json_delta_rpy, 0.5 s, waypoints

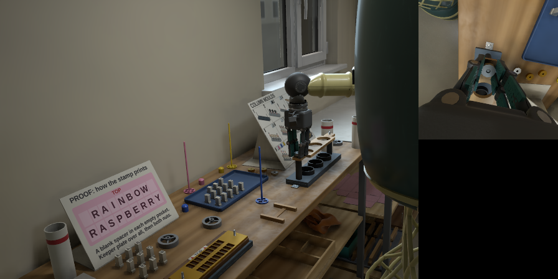R 419 -505 124, 1 0 -100, 95 -32 1, 25. Camera 140 784 558, 42 -87 -27, -91 -41 -8

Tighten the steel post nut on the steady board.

{"arm": {"position": {"x": 1.0, "y": 1.4, "z": 0.5}, "rotation": {"roll": 0.0, "pitch": 0.0, "yaw": -1.1}, "grip": 0.33}}
